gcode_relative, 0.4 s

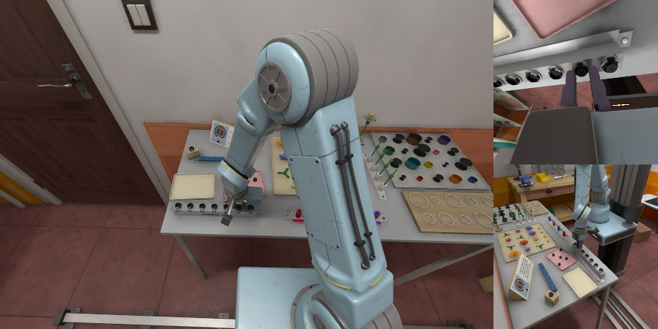R 366 229 63, 2 4 -100, -1 -100 -4, 18. Base. Camera 16 186 698, 63 1 -77, 2 -100 0

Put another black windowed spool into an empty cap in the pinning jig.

G91 G1 X15.3 Y2.1 Z12.5 A-0.5 B0.4 C-9.5 S18.2
